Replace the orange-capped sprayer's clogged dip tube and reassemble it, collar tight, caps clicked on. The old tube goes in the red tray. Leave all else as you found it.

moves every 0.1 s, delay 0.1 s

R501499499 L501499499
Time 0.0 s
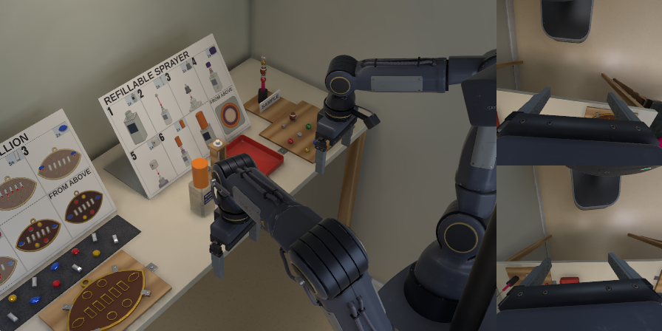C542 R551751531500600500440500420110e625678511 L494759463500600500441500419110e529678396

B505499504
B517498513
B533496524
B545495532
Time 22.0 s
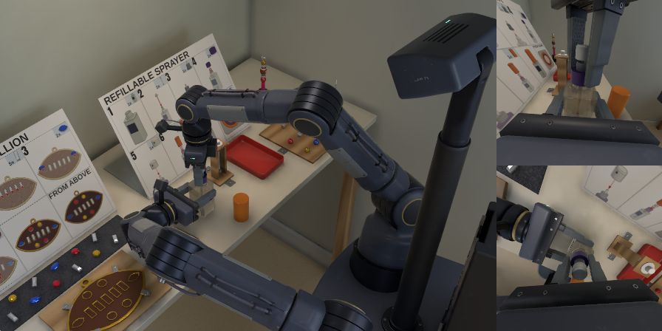C542 R470776540500600500512500599031e535692502 L473787544564514575576500435049e466733443

hold
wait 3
R501500500500477500500
R501500500499454500500
R501499500499444500500
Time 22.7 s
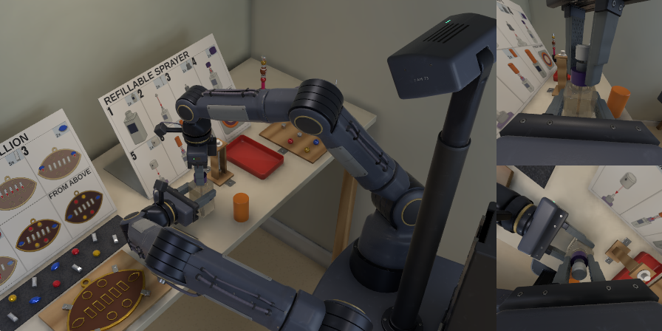C542 R470776540501600501488500599031e535692503 L473787544564514575576500435049e466733443

R502499499499445501500
R502499499499444501500
R501499499499443500500
R501499499499445500500
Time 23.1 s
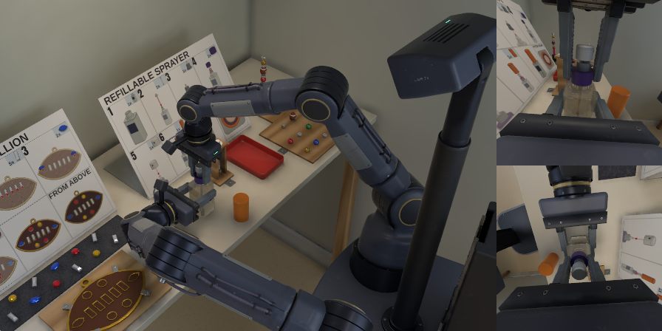C542 R470776540500600501413500549031e539689513 L474787544564514575576500435049e466733443

R501499499499445500500
R501499499499445500500
R501499499499443499500
R501499499499444499500
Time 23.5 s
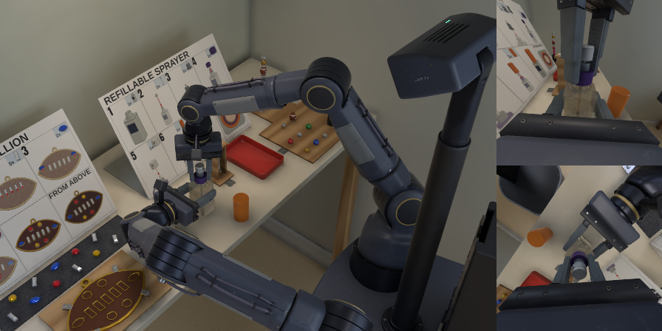C542 R470776540500600501405500468031e542689520 L473787544564514575576499435049e466733443

R502499499499445499500
R502499499499445499500
R502499499500445499500
R502499499500444499500
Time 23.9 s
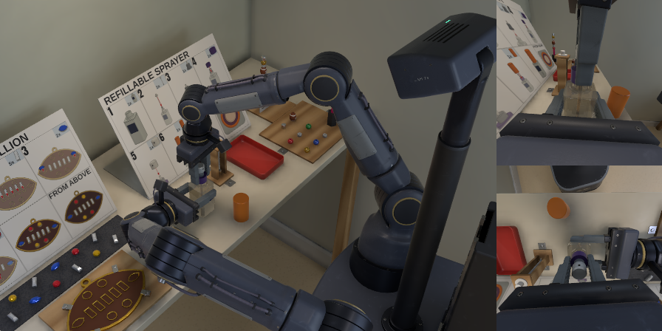C542 R470775540500600500460500408031e543690526 L474787544564514575576500435049e466733443

R502499499500444499500
R501499499500443499500
R501499499500444499500
R501499500500443499500
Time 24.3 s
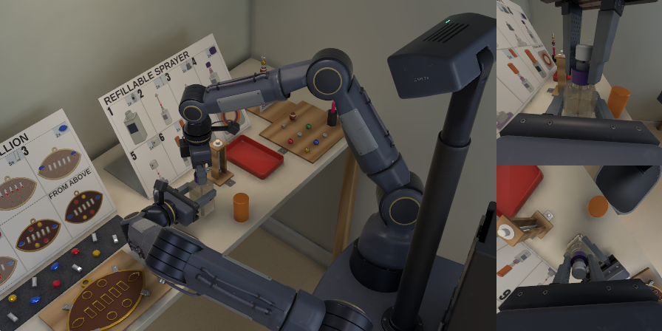C542 R470775540500600500542500409031e545691532 L474787544564514575576500435049e466733443

R502499500500445500500
R502499500500444500500
R501499499500443500500
R501499499500444499500
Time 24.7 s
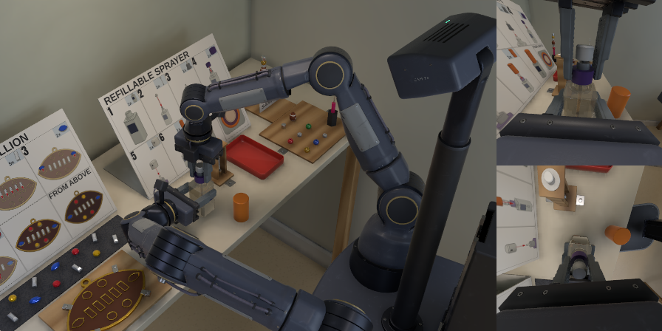C542 R471775540500600500596500470031e546693538 L474787544564514575576500435049e466733443

R501499499500445500500
R501499499500444500500
R501499500500445500500
R501499500500445500500
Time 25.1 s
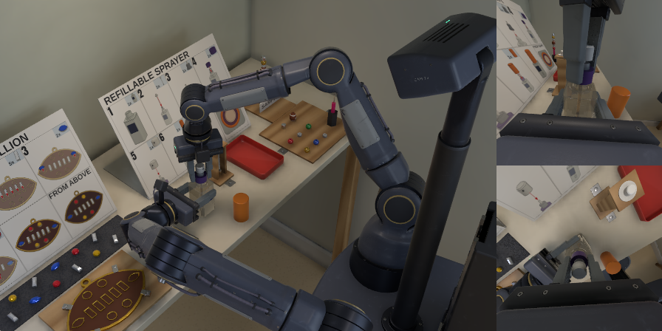C542 R470775540500600500586500551031e546696543 L474787544564514575576500435049e466733443

R501499499500444500500
R501499499500444500500
R501499499500446500500
R501498499500463500500
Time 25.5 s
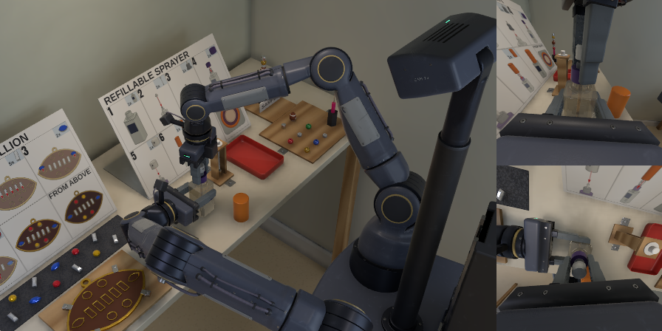C542 R471775540500600500522500598031e547699547 L474787544564514575576500435049e466733443

R501498500500481500500
R501497500500492500500
R501496499
hold
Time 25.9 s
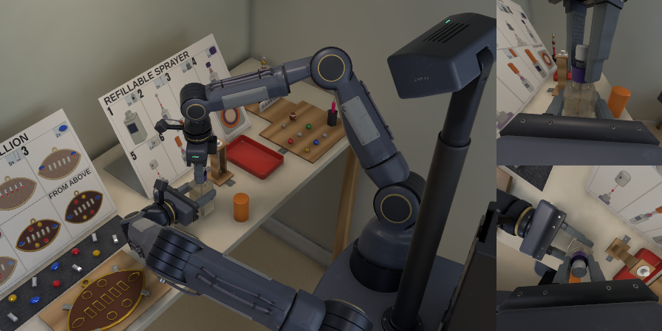C542 R471774540500600500504500600031e547699548 L474787544564514575576500435049e466733443

hold
hold
R501492500500504500500
R501485500500509500500
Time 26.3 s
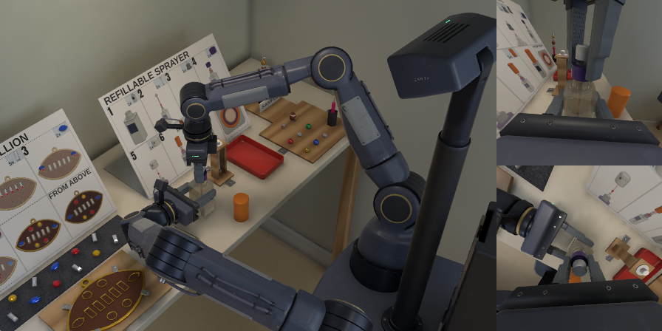C542 R471773540500600500506500600031e547699548 L474787544564514575576500435049e466733443

R502482499500513500500
R504483500500514500500
R512486501500516500500
R520490502500518500500
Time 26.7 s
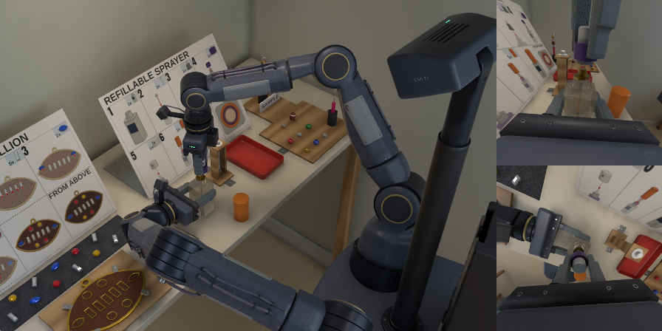C542 R473766541500600500527500596031e550695546 L474787544564514575576500435049e466733443

R526495503500518500500
R529498504500517500500
R530499504500518500500
R530499504500518500500
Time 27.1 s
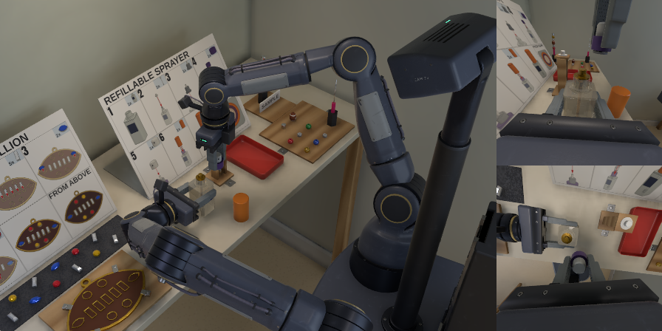C542 R484765542500600500552500585031e561689545 L474787544564514575576500435049e466733443

R528501504500518500500
R527503503500519499500
R524505503500518499500
R522507503500518500500
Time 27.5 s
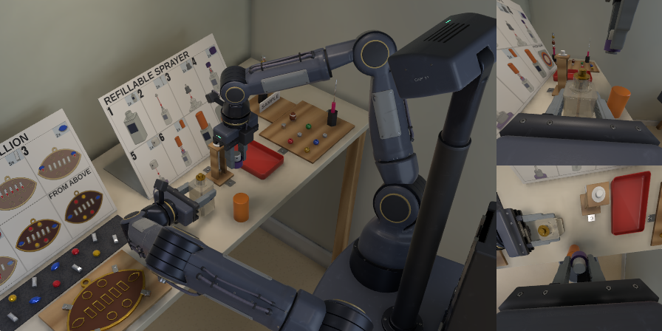C542 R496766544500600500574500568031e571685544 L474787544564514575576500435049e466733443

R519510502500518500500
R517512502501518500500
R515515502501519500500
R513516501500519500500
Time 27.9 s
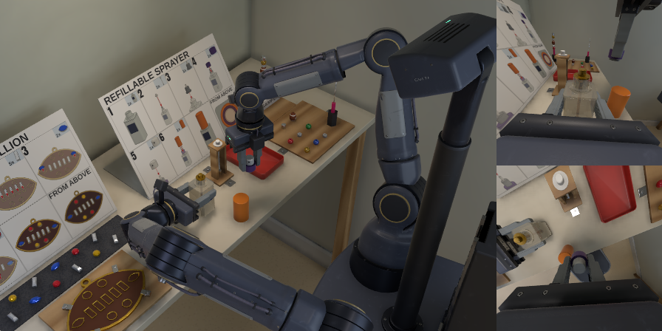C542 R502771545500600500588500548031e575684542 L474787544564514575576500435049e466733443

R510519500500518500500
R508521500500518500500
R505523500500518500500
R503525500500518500500
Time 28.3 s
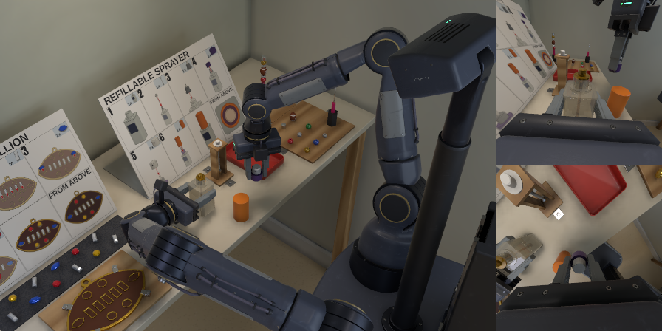C542 R506781546500600500598500518031e575684542 L474787544564514575576500435049e466733443

R502528499500518500500
R501528499500518500500
R501528499500518500500
R501526499501517500500
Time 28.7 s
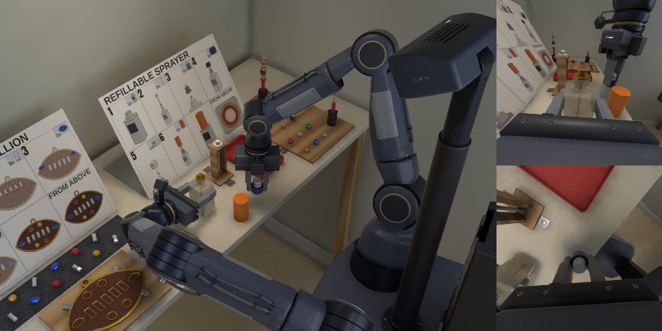C542 R506794546500600500600500491031e568686544 L474787544564514575576500435049e466733443

R501521499501512500500
R500515499500507501500
R501510500500504501500
R501508500
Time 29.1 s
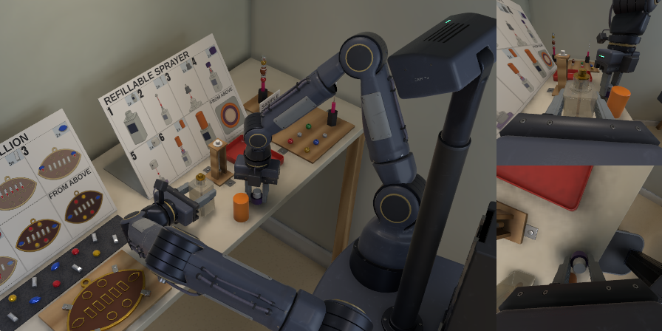C542 R506801546500600500598500478031e564688545 L474787544564514575576500435049e466733443

hold
R500501499
hold
hold
R501499499500500500514
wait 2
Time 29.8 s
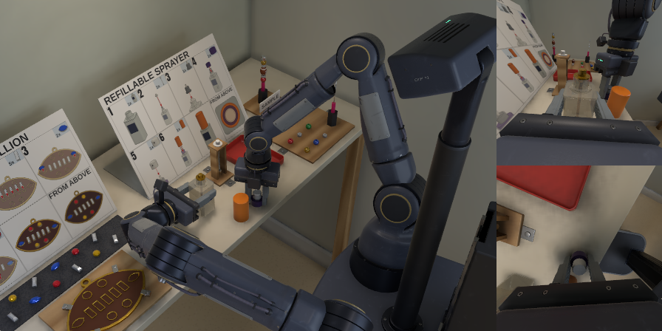C542 R506802546500600500597500478031e563689545 L474787544564514575576500435049e466733443

hold
hold
hold
R501498500
R501488500
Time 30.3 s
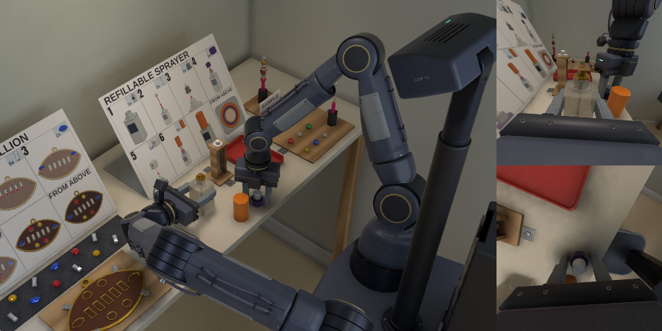C542 R507802546500600500597500478045e563689545 L474787544564514575576500435049e466733443

R500476499498501501500
R499464496491505506500
R497455495483511512500
R494452494478514515500
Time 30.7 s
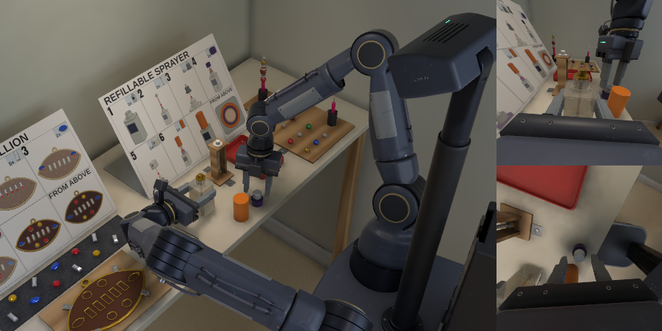C542 R506788545490599488595505469045e575685544 L474787544564514575576500435049e466733443

R490452494476514516483
R484457493476514516500
R478463493476514516500
R471471493476515516500
